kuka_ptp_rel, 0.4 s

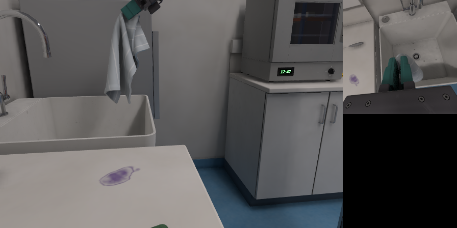R joints 16 105 143 19 -40 -24, 821 -174 1204, 80 -1 -60, -1 -100 0, 8. Torso joints 844. Camera 802 702 1133, -13 -95 -29, -99 13 0

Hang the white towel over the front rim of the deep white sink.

PTP_REL {A1 5.78, A2 18.8, A3 17.9, A4 7.69, A5 -1.24, A6 -9.37}
GRIP(4.1)
SET_torso({t1 -1.1})
